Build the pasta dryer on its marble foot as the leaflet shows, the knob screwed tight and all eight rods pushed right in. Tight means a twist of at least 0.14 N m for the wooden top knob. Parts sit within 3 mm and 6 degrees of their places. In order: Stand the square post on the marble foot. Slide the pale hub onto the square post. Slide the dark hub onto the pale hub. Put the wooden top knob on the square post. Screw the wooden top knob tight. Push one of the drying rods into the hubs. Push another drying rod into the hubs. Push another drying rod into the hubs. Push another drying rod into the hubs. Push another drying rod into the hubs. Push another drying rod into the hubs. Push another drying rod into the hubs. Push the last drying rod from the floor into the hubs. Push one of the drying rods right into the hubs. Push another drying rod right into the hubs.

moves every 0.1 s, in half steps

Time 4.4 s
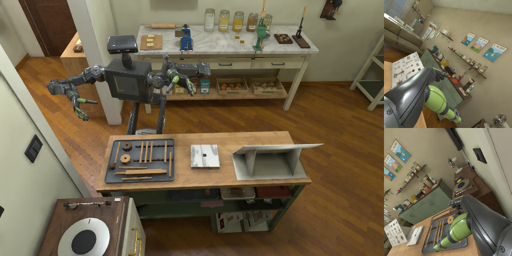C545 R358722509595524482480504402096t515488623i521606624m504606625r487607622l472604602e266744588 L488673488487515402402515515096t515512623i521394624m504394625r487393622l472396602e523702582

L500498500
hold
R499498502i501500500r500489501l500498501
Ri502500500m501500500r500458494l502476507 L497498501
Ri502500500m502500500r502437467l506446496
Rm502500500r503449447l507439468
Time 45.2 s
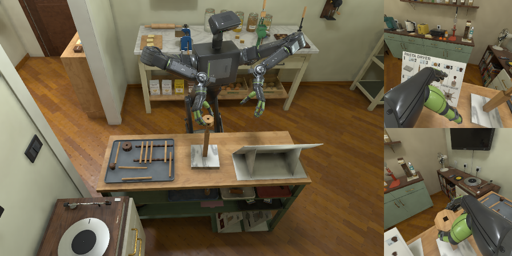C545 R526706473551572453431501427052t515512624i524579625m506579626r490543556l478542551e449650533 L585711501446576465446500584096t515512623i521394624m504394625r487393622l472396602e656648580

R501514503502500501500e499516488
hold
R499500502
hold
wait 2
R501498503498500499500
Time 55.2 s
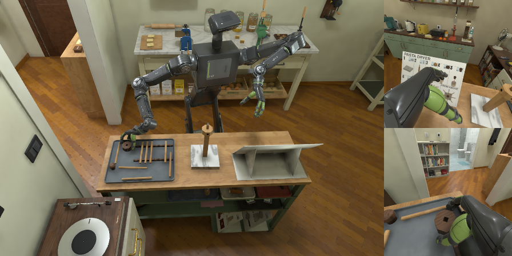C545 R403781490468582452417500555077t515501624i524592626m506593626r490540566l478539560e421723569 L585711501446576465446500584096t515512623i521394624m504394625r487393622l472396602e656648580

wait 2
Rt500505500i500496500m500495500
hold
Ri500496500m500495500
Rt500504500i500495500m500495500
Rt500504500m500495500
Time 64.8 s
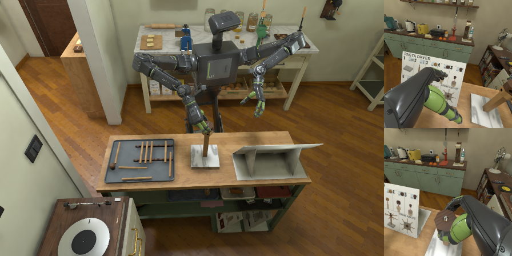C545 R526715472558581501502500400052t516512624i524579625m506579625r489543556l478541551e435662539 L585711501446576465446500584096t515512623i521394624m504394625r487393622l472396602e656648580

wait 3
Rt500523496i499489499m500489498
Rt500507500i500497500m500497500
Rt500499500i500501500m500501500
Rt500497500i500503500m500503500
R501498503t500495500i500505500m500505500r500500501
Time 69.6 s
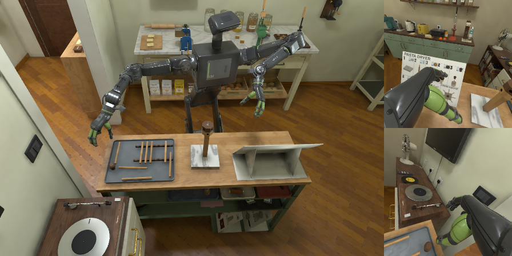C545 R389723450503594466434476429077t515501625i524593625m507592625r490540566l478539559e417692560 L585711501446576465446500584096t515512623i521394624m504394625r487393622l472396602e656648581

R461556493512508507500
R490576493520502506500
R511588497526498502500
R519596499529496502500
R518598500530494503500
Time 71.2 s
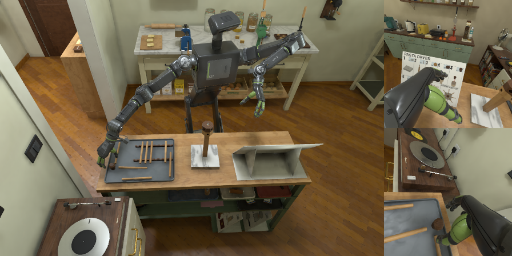C545 R389767449500600500436501423069t515504625i524588625m507588625r490540566l478539559e433717539 L585711501446576465446500584096t515512623i521394624m504394625r487393622l472396602e656648581

R503504504t500510500i500495500m500495500
R502504505t501500500i500499500m500499500
R500504504t501509499i499494500m499494499r500500498l501500499
R500506504t500499500i500499500m500499500r500500501l501500500
R503516504499500502500t500511499i499494500m500494499r500500499l500500499
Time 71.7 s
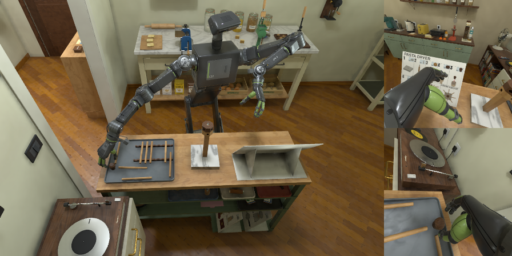C545 R388770450500600500436500423049t516515624i524578625m506578625r490540565l479539559e433718539 L585711501446576465446500584096t515512623i521394624m504394625r487393622l472396602e656648581

R503530504t499499500i500502500m500502500r500500501l500500501
R503534504t500499500
R503528504
R501518503
R501510503t500499500
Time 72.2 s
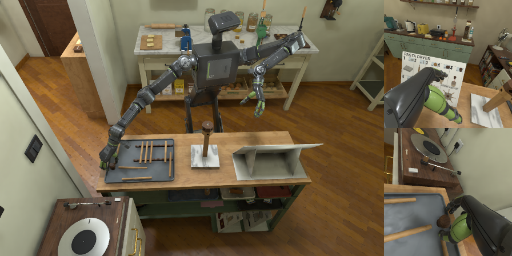C545 R389778450500600500436500424051t515514625i524580625m506580625r490540566l479539560e435720538 L585711500446577465446500584096t515512623i521394624m504394625r487393622l472396602e656648581

R503502504
hold
hold
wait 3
Rt500505500i500495500m500496500
hold
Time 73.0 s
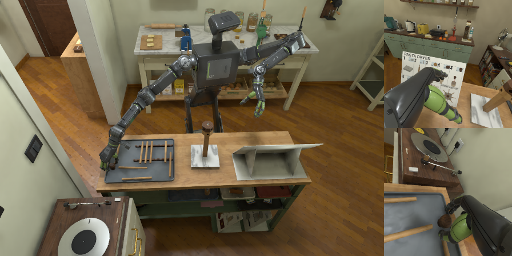C545 R389779450500600500436500424047t515516625i524578626m506578625r490540566l479539560e435721538 L585711501446576465446500584096t515512623i521394624m504394625r487393622l472396602e656648581

Rt500505500i500495500m500496501
Rt500504500i500495500m500496501
Rt500504500i500495500m500495500
Rt500504500i500495500m500494500
Rt500505500i500495500m500494500
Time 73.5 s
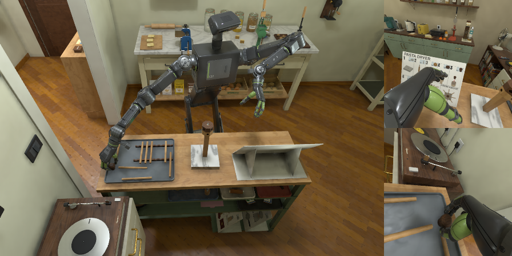C545 R389779450500600500436500424034t515522625i524570626m506571626r490540566l479539560e435721538 L585711501446576465446500584096t515512623i521394624m504394625r487393622l472396602e656648581

Rt500505500i500495500m500495500
Rt500500499i500499500
Rt500506499i500497499m500497499r500500499l500500499
Rt501512497i499495498m500495498r500500497l500500497
Rt501518496i499493498m500493497l501500497
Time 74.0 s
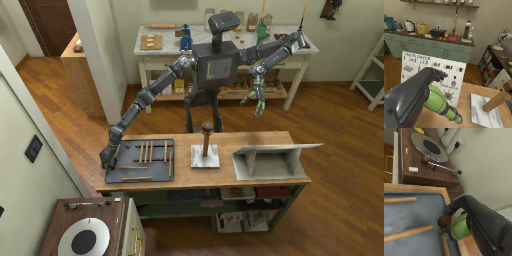C545 R389779450500600500436500424030t515523624i524568625m506568626r490540564l479539558e435721538 L585711501446576465446500584096t515512623i521394624m504394625r487393622l472396602e656648581

R501492503r500500497
R501484503i499492498m500492497r500500497l501501497
R503470504
R504456505r500500497l500500498
R512444504500496500500r500500497l500500498
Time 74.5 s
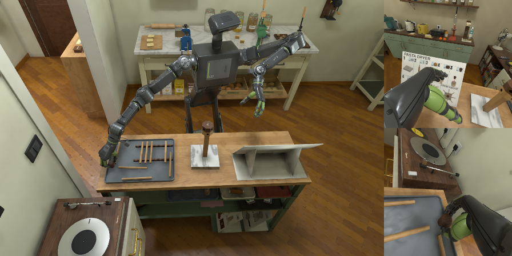C545 R389772450499600500436500423029t515524624i524568625m506568625r490540560l479540554e433719540 L585711500446577465446500584096t515512623i521394624m504394625r487393622l472396602e656648581

R528438508500488500500
R548440512501480498500
R568444516501472498500r500501498l500501498e464476542
R585446518501468498500
R593448520501464498500
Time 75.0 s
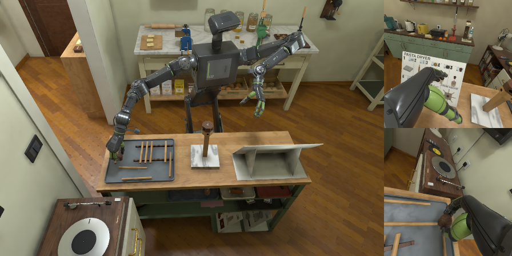C545 R406757453499600500456500410029t515524624i524568625m506568625r490541557l478541552e424713550 L585711501446576465446500584096t515512623i521394624m504394625r487393622l472396602e656648581

R594448518499462497500r499501499l500501499
R594448518499462497500
R594448518501462498500
R594446518501462498500r500502499
R594446518501462498500
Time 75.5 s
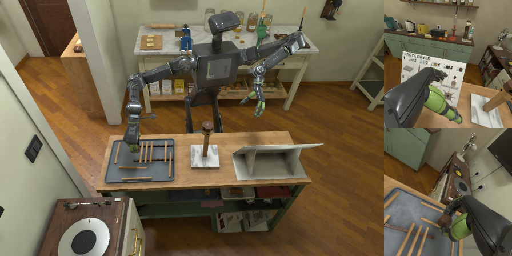C545 R432743457499600500490500400029t515524624i524568625m506568625r490543556l478542551e420706555 L585711501446576465446500584096t515512623i521394624m504394625r487393622l472396602e656648581

R594446518501464498500
R595444517499464497500
R593446518499462497500
R594448518501462498500
R594448518501462498500
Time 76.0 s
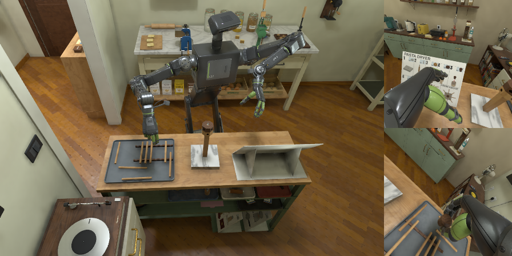C545 R458729461500600500526500403029t515524624i524568625m506568625r490543556l478542551e423708550 L585711501446577465446500584096t515512623i521394624m504394625r487393622l472396602e656648581

R595446517501462498500
R593446518500464500500
R594446518500464500500
R594446518501464498500
R593446518501464498500
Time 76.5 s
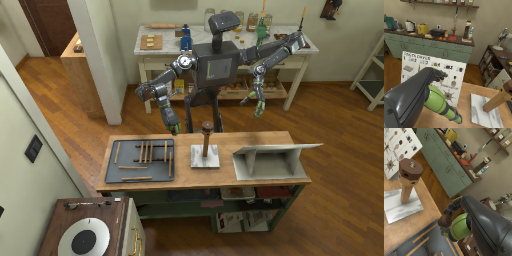C545 R483715465500600500558500418029t515524624i524568625m506568625r490543556l478542551e433711536 L585711500446577465446500584096t515512623i521394624m504394625r487393622l472396602e656648581

R594448518500462500500
R594448518500462500500
R593446520501464498500
R593446520501464498500
R594448518500462500500e563464454
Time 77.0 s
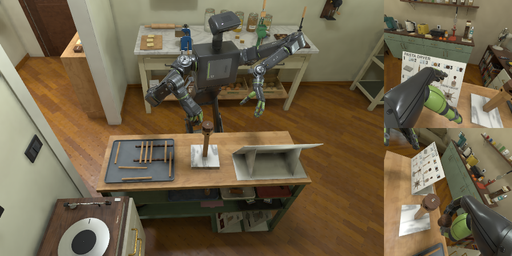C545 R509701469500600500583501444029t515524624i524568625m506568625r490543556l478542551e451707520 L585711500446577465446500584096t515512623i521394624m504394625r487393622l472396602e656648581

R590452518498466499500e554456463
R579460517499470497500e553464469
R565476514501474498500
R542500511500482500500
R521516507498490499500
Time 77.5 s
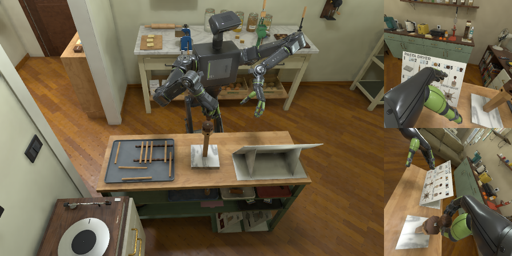C545 R527696472499600500594501465029t515524624i524568625m506568625r490543556l478542551e463700512 L585711501446576465446500584096t515512623i521394624m504394625r487393622l472396602e656648581

R509518505
R501512503
R499506502
hold
hold
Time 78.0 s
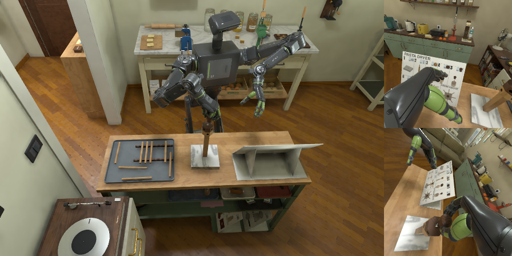C545 R527699472500600500594500466029t515524624i524568625m506568625r490543556l478542551e463702512 L585711501446576465446500584096t515512623i521394624m504394625r487393622l472396602e656648581

R495504504
R493510505
R493512505
R494510503
R496504503
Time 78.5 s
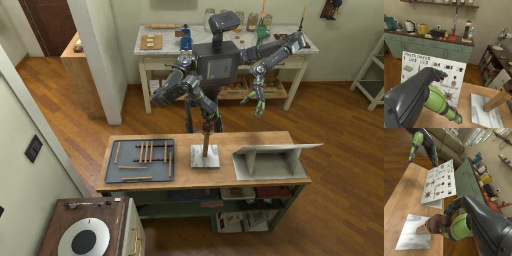C545 R526702473500600500594500466029t515524624i524568625m506568625r490543556l478542551e461704514 L585711501446576465446500584096t515512623i521394624m504394625r487393622l472396602e656648581

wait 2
R501498503
hold
R501500503
R501504503
R501508503
R498508504
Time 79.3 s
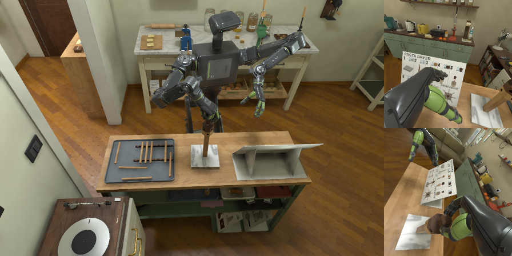C545 R526703473500600500594500466029t515524624i524568625m506568625r490543556l478542551e461705514 L585711501446576465446500584096t515512623i521394624m504394625r487393622l472396602e656648581

R498506504
R501506503
R501506503
R501508503
R499506502
